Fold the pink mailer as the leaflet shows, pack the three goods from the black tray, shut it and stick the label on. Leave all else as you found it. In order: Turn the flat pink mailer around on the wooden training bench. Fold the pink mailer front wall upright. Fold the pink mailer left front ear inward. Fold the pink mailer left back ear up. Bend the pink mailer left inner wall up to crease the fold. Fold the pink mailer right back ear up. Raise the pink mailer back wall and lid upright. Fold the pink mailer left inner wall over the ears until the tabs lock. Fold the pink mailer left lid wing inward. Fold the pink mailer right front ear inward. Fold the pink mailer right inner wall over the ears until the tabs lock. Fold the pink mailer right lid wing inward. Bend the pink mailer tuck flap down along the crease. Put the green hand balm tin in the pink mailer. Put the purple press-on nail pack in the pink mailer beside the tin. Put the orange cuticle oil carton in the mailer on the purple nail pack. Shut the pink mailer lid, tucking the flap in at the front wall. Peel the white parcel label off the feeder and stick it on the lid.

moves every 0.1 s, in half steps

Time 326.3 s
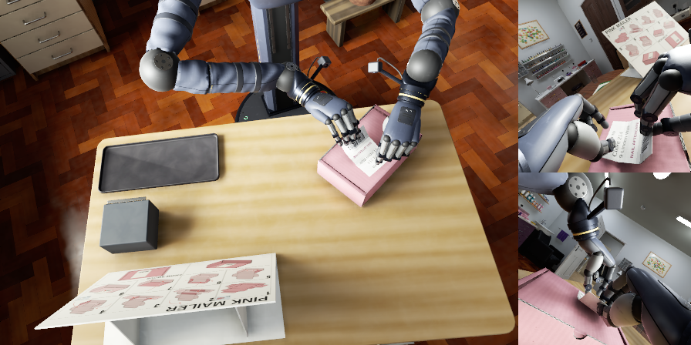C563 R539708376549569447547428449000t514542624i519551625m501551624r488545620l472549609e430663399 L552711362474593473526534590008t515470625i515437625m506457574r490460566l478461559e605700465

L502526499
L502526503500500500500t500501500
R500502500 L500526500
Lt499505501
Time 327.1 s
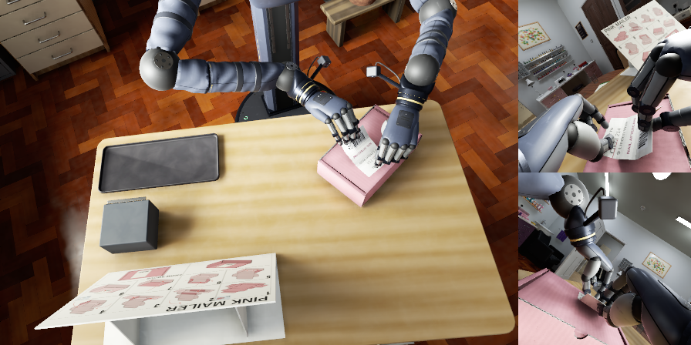C563 R539708377549569447547428449000t514541624i519551625m502551624r488545620l472549609e430663399 L553713362474592472526535590002t516464622i515437625m506457574r490460566l478461559e605701466

Rt500499500i500501500m500501500r500501500l500501500 Lt498512503
Rt500498500i501502500m499502500r500502500l500503500 Lt498513503
Rt500497500i500504500m499504500r500504500l500504500 Lt498514503
Rt500496500i500504500m499504500r500505500l499505500 Lt497514503
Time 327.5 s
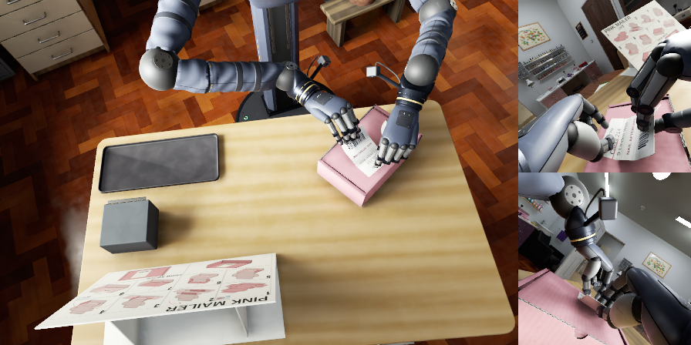C563 R539708377549569447547428449000t514539624i519553625m502553624r488547620l473551609e430663399 L552713362474592472526535590003t516465623i515437625m506457574r490460566l478461559e605701466

Rt501490500i501510500m499508500r499514502l499514500 Lt497515503
Rt501489499m501508500r499511501l500512500 Lt497516503
Rt502490500i502506501m501507501r500508501 Lt497517503
Rt501493500m502503501r500505500l501504500
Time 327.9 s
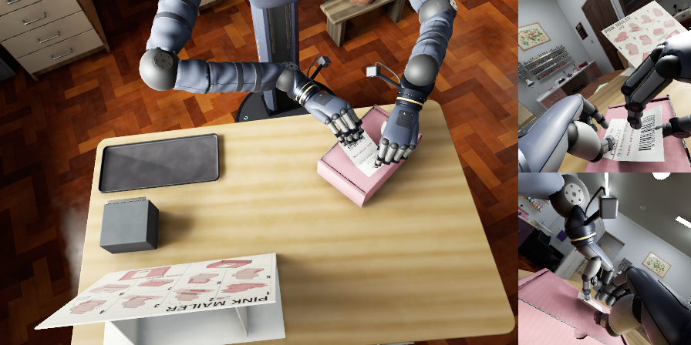C563 R539708377549569447547428449019t515528624i520562625m502562625r488559621l472564609e430663399 L552713362474592471526535590004t516466623i515437625m506457574r490460566l478461559e605701466

Ri501501500m502501501r500505500 Lt497518503
Rt501498500l500501500
R497500502t501500500m501500500 Lt497519503
R487502514506500506500t500501500 Lt497519503
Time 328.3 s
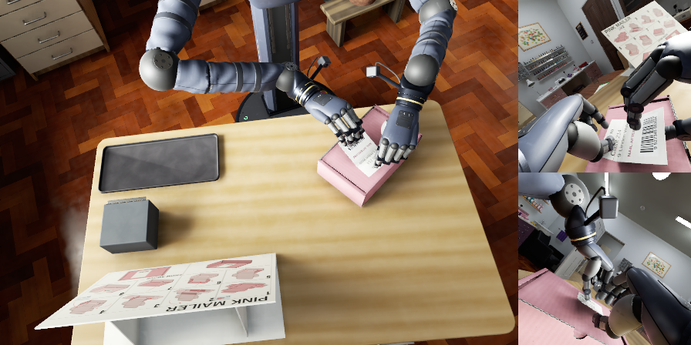C563 R539708377549569447547428449022t516526624i521563625m504563626r488564621l473566609e430663399 L552713362474592471526535590005t516467624i515437625m506457574r490460566l478461559e605701466

R474504527514500513500t500501500 Lt497520503
R465498527516498516500t499503500e475458501 Lt496519503
R464492521519496517500t499504500 Lt496520503
R465488516520496518500 Lt496520502
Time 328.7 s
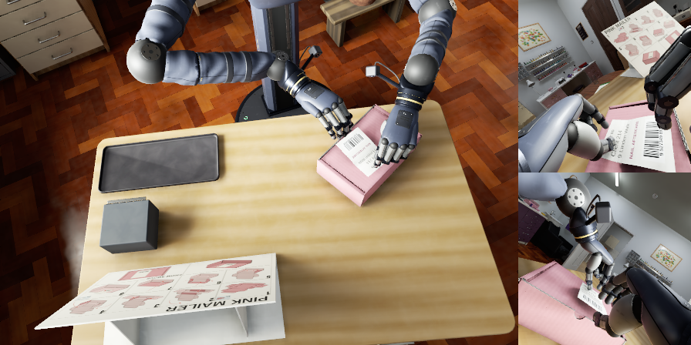C563 R531707383542579456554439442020t515528624i521563625m504563625r488564621l473566609e425655400 L552713362474592471526536590006t515468625i515437625m506457574r490460566l478461559e605701465

R463484512521496520500 Lt496521502
R456476491518496519500 L504528502
R447466468517498518500e448424526 L504524502t496521502
R441462458517500518500e449420532 L504504502
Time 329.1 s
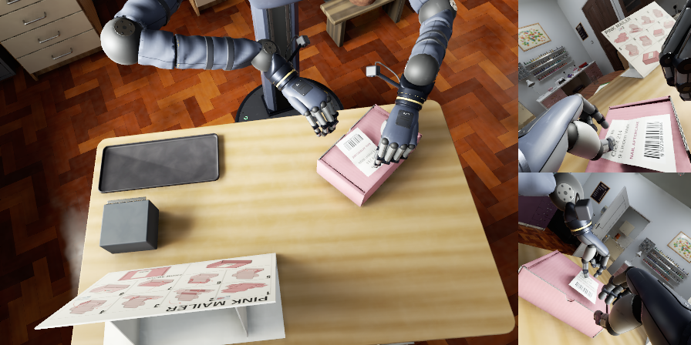C563 R521703382531590468563456436018t515530624i521563625m504563625r488564621l473566609e415641404 L552712362474592471526536590006t515468625i515437625m506457574r490460566l478461559e605701466

R443462457516500516500e460420535 L502484503t496522501
R444462459518500515500e464428537 L489482518
R446462462516500516500e469446534 L476492530t499505499
R465474479510500510500e480472521 L477514525t503487499
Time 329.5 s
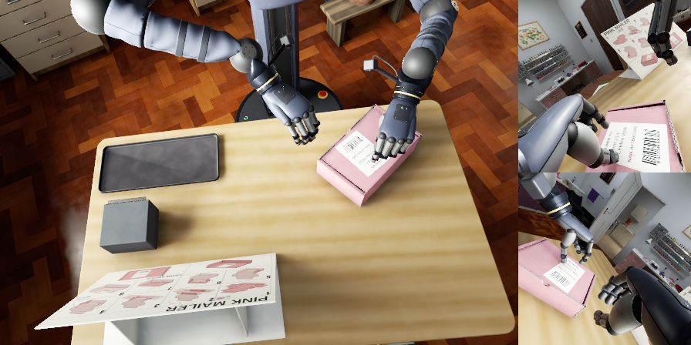C563 R508695374520596480567472432018t515530624i521563625m504563625r488564621l473566609e407627411 L550710365474593473526534590026t511489626i515437625m506457574r490460566l478461559e605701466

Re494492506 L488530511t503482499
R499502498 L498506501t503484499
L498482501t502490499
L486476513t501496499
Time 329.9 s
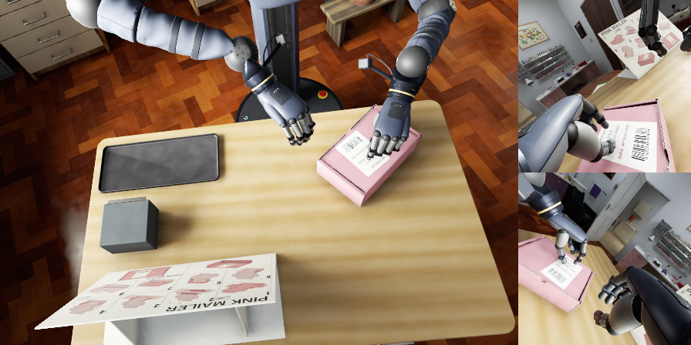C563 R506693373518597482568474431018t515530624i521563625m504563625r488564621l473566609e406626412 L548710367474593473526534590008t515470625i515437625m506457574r490460566l478461559e605702467

L474494527t501499500
L477520525t500501500
L491534512
L498506501t500501500
